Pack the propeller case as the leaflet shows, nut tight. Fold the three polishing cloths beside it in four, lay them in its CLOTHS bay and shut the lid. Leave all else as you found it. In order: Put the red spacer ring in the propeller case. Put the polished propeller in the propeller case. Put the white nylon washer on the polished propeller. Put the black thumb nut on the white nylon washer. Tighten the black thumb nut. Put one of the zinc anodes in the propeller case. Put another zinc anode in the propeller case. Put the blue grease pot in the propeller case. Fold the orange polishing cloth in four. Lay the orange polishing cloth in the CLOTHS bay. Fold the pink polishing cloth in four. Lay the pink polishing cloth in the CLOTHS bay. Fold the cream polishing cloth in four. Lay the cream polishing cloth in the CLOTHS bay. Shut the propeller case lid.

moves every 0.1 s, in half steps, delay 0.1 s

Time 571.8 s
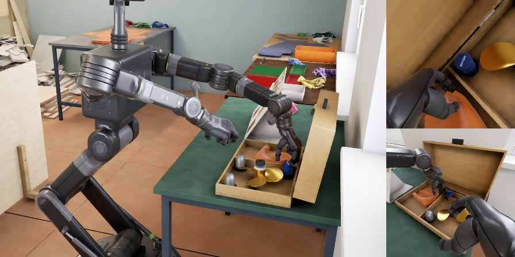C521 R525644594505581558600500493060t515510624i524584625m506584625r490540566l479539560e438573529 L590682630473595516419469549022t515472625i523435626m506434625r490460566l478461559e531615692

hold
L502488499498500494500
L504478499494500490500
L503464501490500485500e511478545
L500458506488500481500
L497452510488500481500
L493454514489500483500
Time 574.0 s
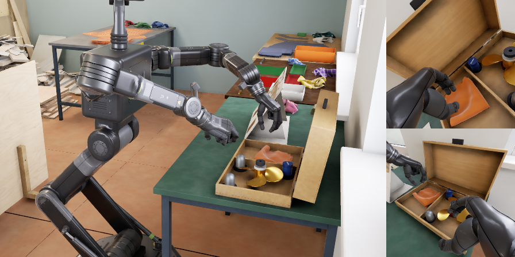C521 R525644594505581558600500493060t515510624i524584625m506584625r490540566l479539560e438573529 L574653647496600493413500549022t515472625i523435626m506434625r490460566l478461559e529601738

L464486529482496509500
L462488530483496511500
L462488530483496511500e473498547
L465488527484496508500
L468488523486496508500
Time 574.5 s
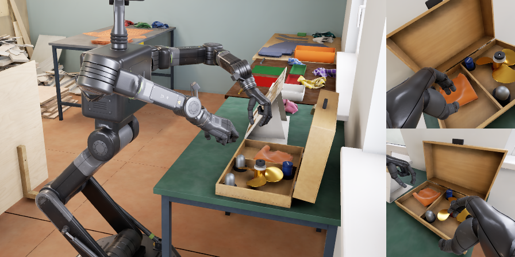C521 R525644594505581558600500493060t515510624i524584625m506584625r490540566l479539560e438573529 L565650654489597478411500546022t515472625i523435626m506434625r490460566l478461559e523602751

L475490518490496506500
L482492514493498505500
L488496507
hold
L498498501
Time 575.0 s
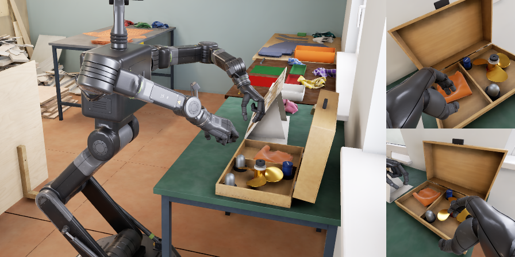C521 R525644594505581558600500493060t515510624i524584625m506584625r490540566l479539560e438573529 L560648657485594470410500544022t515472625i523435626m506434625r490460566l478461559e518602758

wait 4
L497498499
hold
hold
L498498501498500501500
hold
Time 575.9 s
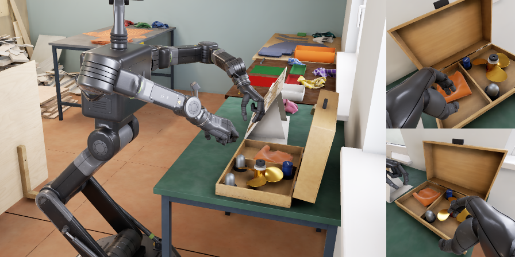C521 R525644594505581558600500493060t515510624i524584625m506584625r490540566l479539560e438573529 L559648657485594470410500544022t515472625i523435626m506434625r490460566l478461560e518602758

hold
R493494503495494498500t500507500i500494500m500494500e495506498 L494496502502502495500t500505500i500495500m500495500
R487488505488490498500t500512500i500489500m500489500e490508495 L489496504503506490500t500506500i500494500m500494500
R481482507481484497500t500513500i500488500m500488500e487508494 L482494509504510488500
R478478511476478494500t500511500i500488500m500488500e490506495 L478492511505512485500
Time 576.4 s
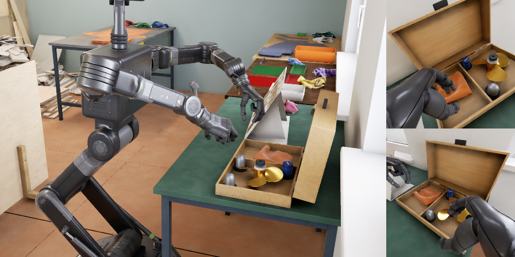C521 R524643594503583555600499496049t515515625i524579625m506579626r490540566l479539560e437574528 L559648658487595470411502545029t515475625i523431626m506431625r490460566l478461560e518603759

R477478511474476493500t500510500i500489500e491510495 L477494511506512483500
R476478510474476495500t500503500i500495500m500495500e491508495 L477496511505512481500
R476478510474476495500t500504500i500496500m500496500e494506496 L477496511504512483500
R476478510474476495500t500502499m500498499e497506497 L477494511504512483500
R476478510474476495500t501508498i499495499m500495498r500500498l500500499e497502499 L477494511506514483500
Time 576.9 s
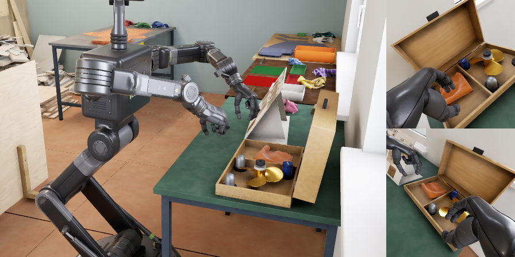C521 R519639596499592538599496514025t515527625i524566625m506567626r490540566l479539560e435575527 L555647660497597475416511554033t515477625i523429626m506428625r490460566l478461559e515602763

R476480510474476495500t500502500i500499500m500499500r499500500l500499500e501498502 L477496511506514483500
R477478511474476493500t500507498i499497499m500496499r500500499l500500499e502486506 L477494511506512483500
R477478511474476493500t499497501i500502501m500501501r500500501l500500501e501476508 L478494511504512483500
R477480511476478494500 L480496510504512483500
R478484509480480497500 L480496510505510485500
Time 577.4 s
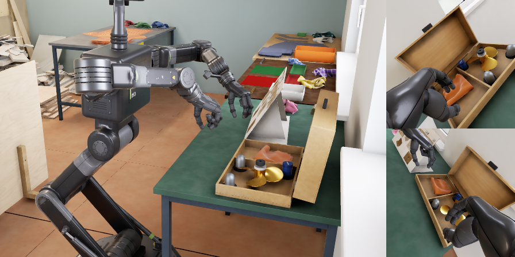C521 R513633597499599513593496537014t515533623i523562625m506562624r490540565l479539559e435573528 L549646663510597479426521564033t515477625i523429626m506428625r490460566l478461559e511602767

R483486507484486498500 L484496508504508488500
R489490504488490498500 L490496506503506492500
R493494503493494498500
hold
hold
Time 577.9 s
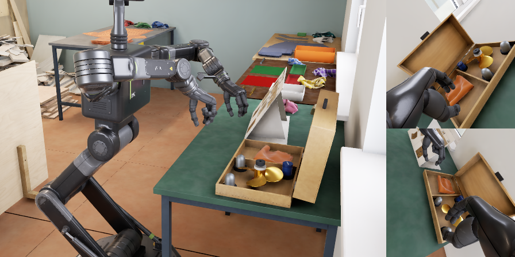C521 R509631598500600500588500548020t515529624i523564626m506564625r490540566l479539560e435570529 L546646665518597481433526569033t515477625i523429626m506428625r490460566l478461559e508602769

hold
hold
R500500500
hold
R500500500
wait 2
B500501500
B499505500
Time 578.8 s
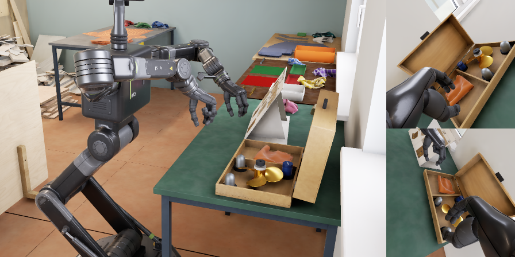C521 R509631598500600500588500548020t515529624i523564626m506564625r490540566l479539560e435570529 L546646665518597481433526569033t515477625i523429626m506428625r490460566l478461559e508602769

B499511500
B498517500
L500500506 B498522501
B497528501
B497533501
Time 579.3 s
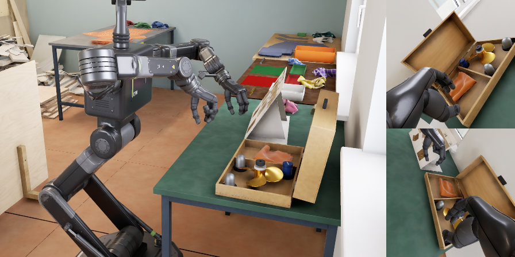C521 R510631604500600500588500548020t515529624i523564626m506564625r490540566l479539560e437570536 L547646671518597482433525569033t515477625i523429626m506428625r490460566l478461559e509602776

B496538500
B495543501
B495548501
B495552501
B494556501
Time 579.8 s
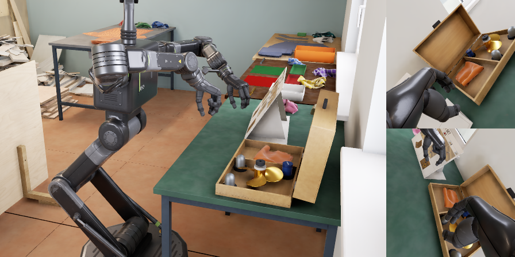C521 R515631628500600500587500549020t515529624i523564626m506564625r490540566l479539560e441570556 L552646695518597482432526569033t515477625i523429626m506428625r490460566l478461559e513602796

B493560501
B493563501
B493566501
B493567502
B493569502
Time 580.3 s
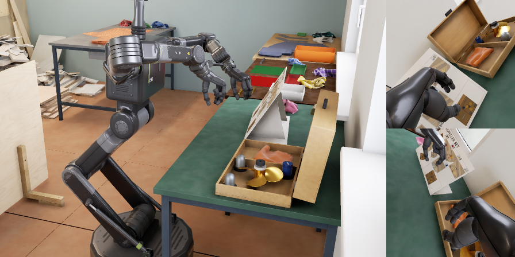C521 R522631660500600500587500549020t515529624i523564626m506564625r490540566l479539560e448570587 L559646727518597482432526569033t515477625i523429626m506428625r490460566l478461559e519602827

B493571501
B493572501
B493572501
B492572502
B492572501
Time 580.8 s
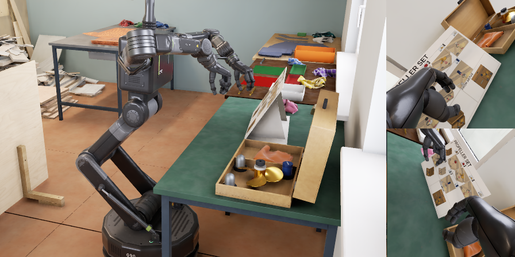C521 R530631697500600500587500549020t515529624i523564626m506564625r490540566l479539560e456570623 L566646764518597482432526568033t515477625i523429626m506428625r490460566l478461559e526602864

B492570501
B493569501
B493567502
B493565502
B493562501
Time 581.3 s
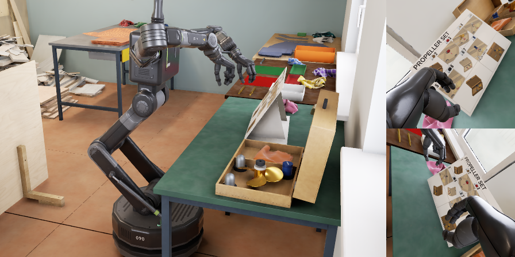C521 R537631733500600500587500550020t515529624i523564626m506564625r490540566l479539560e464570659 L573646801518597482431526568033t515477625i523429626m506428625r490460566l478461559e533602901

B494559501
B495556501
B495552501
B495547501
B495542501
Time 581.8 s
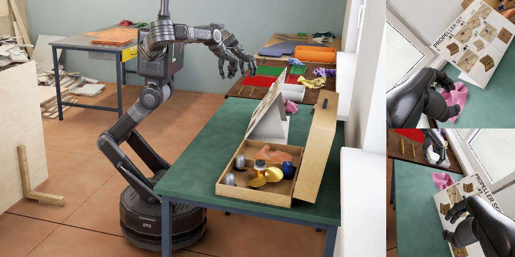C521 R543631763500600500587500550020t515529624i523564626m506564625r490540566l479539560e470570689 L579646830518597482431526568033t515477625i523429626m506428625r490460566l478461559e538602931

B496537501
B497532500
B497527500
B498521500
B498515501
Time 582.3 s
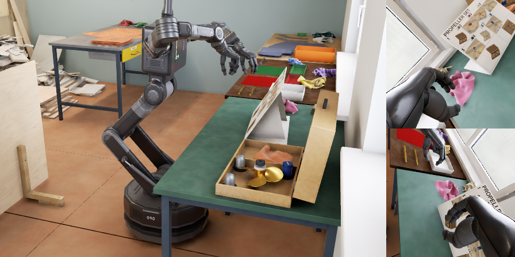C521 R546631780500600500586500550020t515529624i523564626m506564625r490540566l479539560e473570708 L582646848518597482431526568033t515477625i523429626m506428625r490460566l478461559e541602949

B499510501
hold
hold
hold
hold
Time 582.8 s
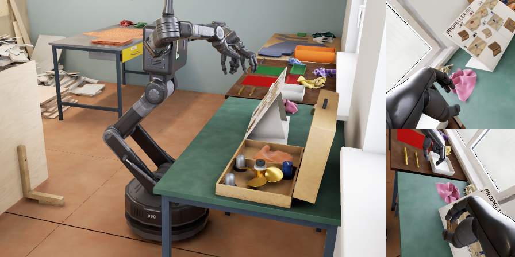C521 R547631783500600500586500550020t515529624i523564626m506564625r490540566l479539560e475570712 L582646851518597482431526568033t515477625i523429626m506428625r490460566l478461560e542602954

hold
hold
L506512498496498495500
L515528494491496488500
L522546491484494482500
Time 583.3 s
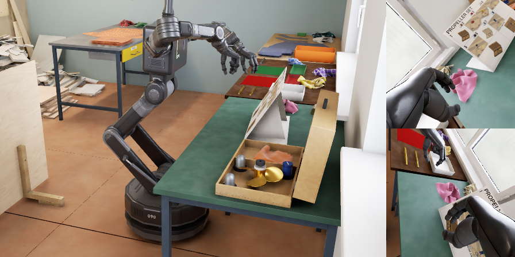C521 R547631783500600500586500550020t515529624i523564626m506564625r490540566l479539560e475570712 L583647851520596481431528567034t515477625i523429626m506428625r490460566l478461559e542603954

L528556489480494478500
L530564488480494476500
L530564488479492474500
L530564488477492475500
L529564486478492477500
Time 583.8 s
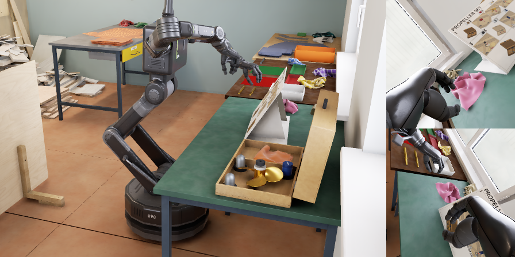C521 R547631783500600500586500550020t515529624i523564626m506564625r490540566l479539560e475570712 L591662847539586467435551556034t515478625i523429626m506428625r490460566l478461560e541616953

L531564486483494479500e493572477
L531564486486494482500e495566472
L526558485490496487500e498554473
L523552487
L517540489
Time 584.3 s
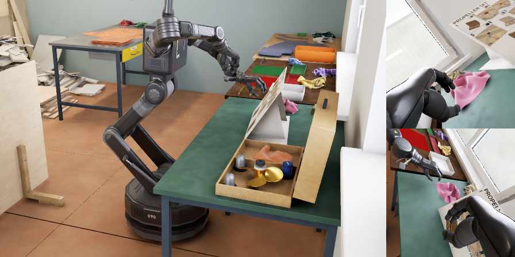C521 R547631783500600500586500550020t515529624i523564626m506564625r490540566l479539560e475570712 L599678843552575459441567546034t515478625i523429626m506428625r490460566l478461560e539633947

L514530492
L507514495
L502504499
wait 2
L504500494
L510504487
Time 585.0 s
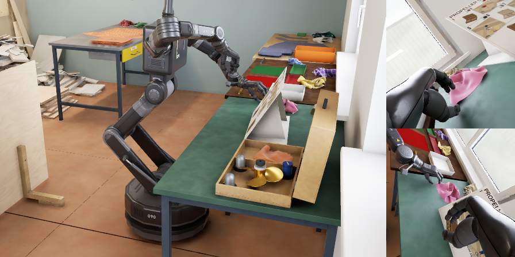C521 R547631783500600500586500550020t515529624i523564626m506564625r490540566l479539560e475570712 L602683842553574459441567545034t515478625i523429626m506428625r490460566l478461560e539638944

L514504486
L515504490
L512500493
L509500494
L507500497
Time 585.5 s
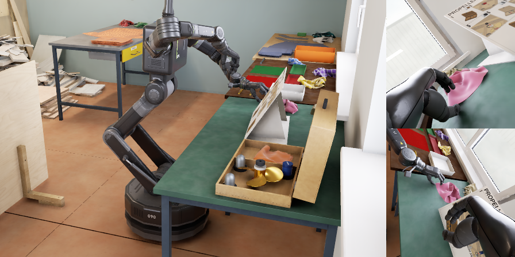C521 R547631783500600500586500550020t515529624i523564626m506564625r490540566l479539560e475570712 L605684839553574459441567545033t515477624i523429626m506428625r490460566l478461560e541640941

L507498497
L507498497
L507496497t500501500
L508494499
L510492498
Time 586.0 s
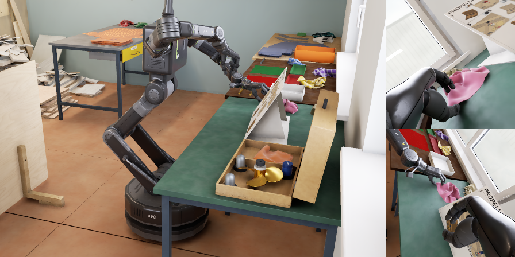C521 R547631783500600500586500550020t515529624i523564626m506564625r490540566l479539560e475570712 L607684838553574459441567546033t515477624i523429626m506428625r490460566l478461560e542640940

L509494496
L510496494
L510496494
L511496496
L512498497
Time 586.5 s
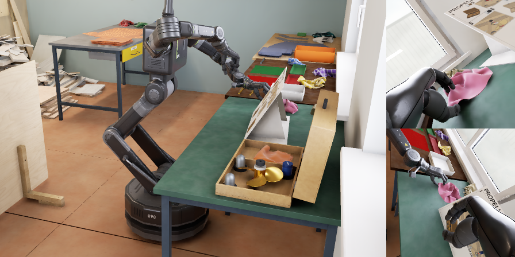C521 R547631783500600500586500550020t515529624i523564626m506564625r490540566l479539560e475570712 L609683838553574459441567546034t515478624i523429626m506428625r490460566l478461560e543640938

L512498497
hold
L502498499
hold
hold
L488500498m500501500
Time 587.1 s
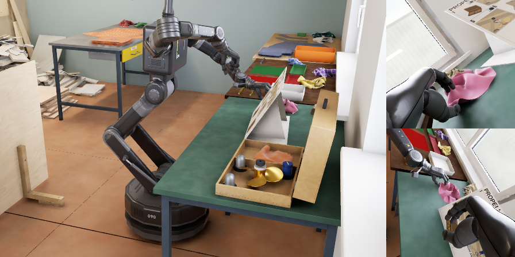C521 R547631783500600500586500550020t515529624i523564626m506564625r490540566l479539560e475570712 L612683837553574459441567546034t515478624i523429626m506428625r490460566l478461560e544640937

L480500493
L478502487e503502497
L483502483e505502491
L495502483
L506498483
